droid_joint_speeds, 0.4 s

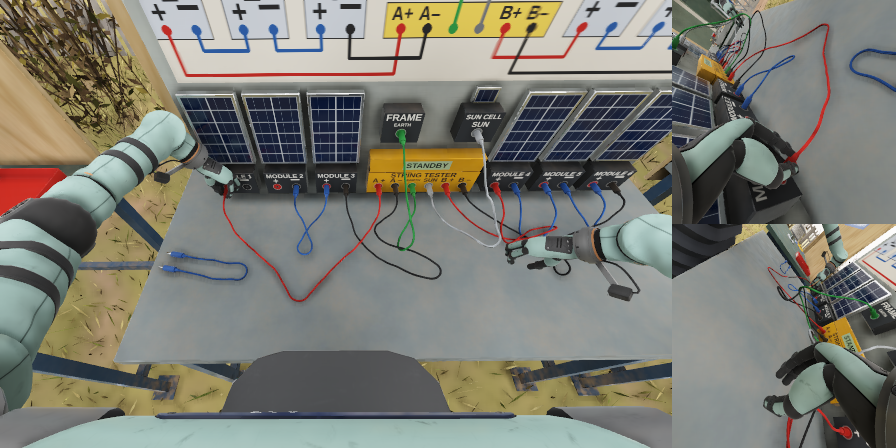R joints -1 83 -24 102 124 -48 -61, 345 -412 88, 14 -6 -99, 42 91 1, 26, tips 13 20 105, 18 58 105, 3 59 106. L joints 55 41 -47 46 117 -87 -64, 557 293 81, 12 21 -97, 1 98 21, 5, tips 13 -32 103, 19 -49 106, 0 -52 106. Torso joints 390. Base. Head 0 54. Camera 64 -5 632, 58 0 -82, 0 -100 0

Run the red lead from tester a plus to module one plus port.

[-0.03, 0.01, 0.02, 0.00, 0.02, 0.01, -0.03, 0.68, 0.000, 0.000, 0.000, 0.000, 0.000, 0.000, 0.000, 0.000, 0.000, -0.12, 0.12, -0.02, 0.37, -0.05, 0.07, 0.19, 1.00, 0.000, 0.000, 0.000, 0.000, 0.000, 0.000, 0.000, 0.000, 0.000, 0.000, 0.001, 0.000, 0.000, 0.00, 0.00]
